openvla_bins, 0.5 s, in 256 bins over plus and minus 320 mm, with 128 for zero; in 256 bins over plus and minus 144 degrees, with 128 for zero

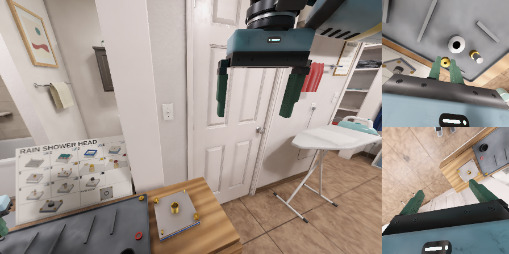R 117 -32 240, 0 93 37, -100 -1 3, 110. L -640 354 417, -1 93 37, -77 23 -60, 22. Base. Camera 545, 0 -93 -36

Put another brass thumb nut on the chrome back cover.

128 128 128 128 128 128 255 181 122 128 128 124 126 1 128 128 128
